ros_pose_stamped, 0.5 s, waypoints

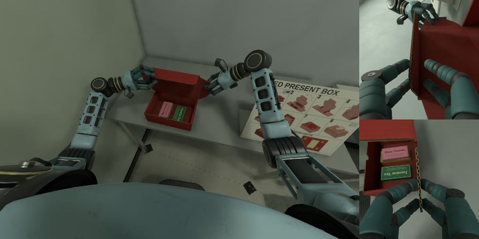R 573 -62 960, 17 62 -77, 97 -25 1, 0, tips 19 -6 131, 19 6 130, -19 9 131, -19 -4 130. L 556 193 1014, 43 -90 4, 8 -1 -100, 20, tips 19 15 130, 19 -21 131, -19 -17 130, -19 15 130. Base. Head 8 58. Camera 122 11 1371, 52 7 -85, 14 -99 0
right_pose: {position: {x: 0.5731, y: -0.0622, z: 0.9605}, orientation: {x: -0.743, y: -0.576, z: -0.272, w: 0.206}}
right_gripper: {position: 0.0000}
right_thumb: {thumb_x: 0.0187, thumb_y: -0.0061, thumb_z: 0.1306}
right_index: {index_x: 0.0186, index_y: 0.0063, index_z: 0.1303}
right_middle: {middle_x: -0.0186, middle_y: 0.0086, middle_z: 0.1305}
right_ring: {ring_x: -0.0186, ring_y: -0.0038, ring_z: 0.1298}
left_pose: {position: {x: 0.5557, y: 0.1931, z: 1.0138}, orientation: {x: -0.130, y: 0.681, z: -0.698, w: 0.181}}
left_gripper: {position: 0.0200}
left_thumb: {thumb_x: 0.0186, thumb_y: 0.0154, thumb_z: 0.1305}
left_index: {index_x: 0.0186, index_y: -0.0209, index_z: 0.1306}
left_middle: {middle_x: -0.0186, middle_y: -0.0173, middle_z: 0.1304}
left_ring: {ring_x: -0.0186, ring_y: 0.0155, ring_z: 0.1305}
base: {forward: 0.0000, left: 0.0000, turn_left: 0.000}
head: {pan: 0.141, tilt: 1.010}

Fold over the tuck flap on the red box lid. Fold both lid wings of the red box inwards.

right_pose: {position: {x: 0.5730, y: -0.0624, z: 0.9609}, orientation: {x: -0.743, y: -0.576, z: -0.272, w: 0.205}}
right_thumb: {thumb_x: 0.0187, thumb_y: 0.0179, thumb_z: 0.1156}
right_index: {index_x: 0.0186, index_y: -0.0269, index_z: 0.1050}
right_middle: {middle_x: -0.0186, middle_y: -0.0262, middle_z: 0.1047}
right_ring: {ring_x: -0.0186, ring_y: 0.0273, ring_z: 0.1067}
left_pose: {position: {x: 0.5474, y: 0.2108, z: 1.0303}, orientation: {x: -0.222, y: 0.710, z: -0.663, w: 0.089}}
left_gripper: {position: 0.0263}
left_thumb: {thumb_x: 0.0186, thumb_y: 0.0183, thumb_z: 0.1312}
left_index: {index_x: 0.0186, index_y: -0.0233, index_z: 0.1308}
left_middle: {middle_x: -0.0186, middle_y: -0.0191, middle_z: 0.1314}
left_ring: {ring_x: -0.0186, ring_y: 0.0183, ring_z: 0.1314}
